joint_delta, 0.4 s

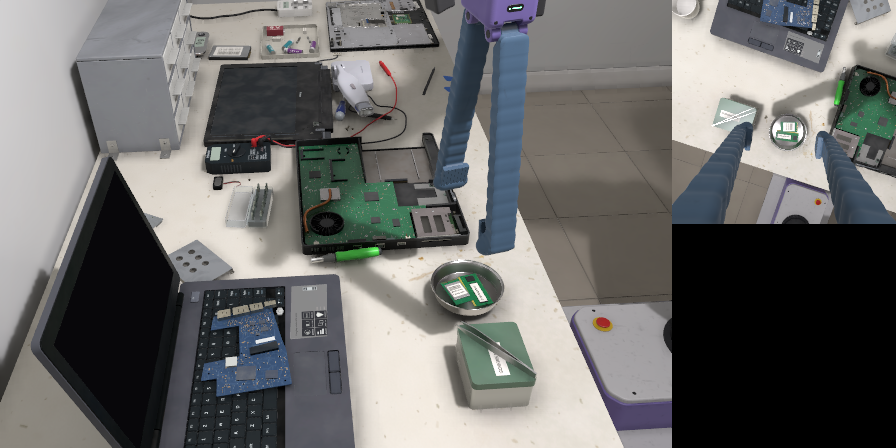R joints -26 41 90 0 49 14, 715 328 194, -1 -1 -100, 21 -98 1, 120. Torso joints 193. Camera 930 1051 748, -3 -78 -62, -100 6 -2

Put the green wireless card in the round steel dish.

done
